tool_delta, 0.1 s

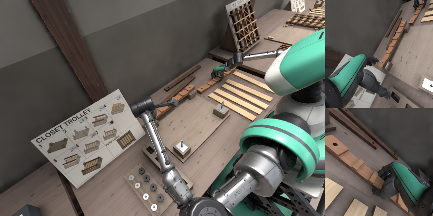R 332 744 938, 0 100 0, -71 0 70, 31, tips 16 23 124, 21 70 125, 4 68 125, -12 66 122, -27 66 109. L -99 539 434, -1 100 0, 15 0 -99, 96, tips 15 12 123, 21 -106 124, 4 -106 125, -13 -107 122, -28 -104 102. Base. Camera 758, -7 73 68, 99 10 0

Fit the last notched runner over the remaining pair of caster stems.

R502499483501500500485t501522494i500487497m500493498r500497499l500500500 L500500500
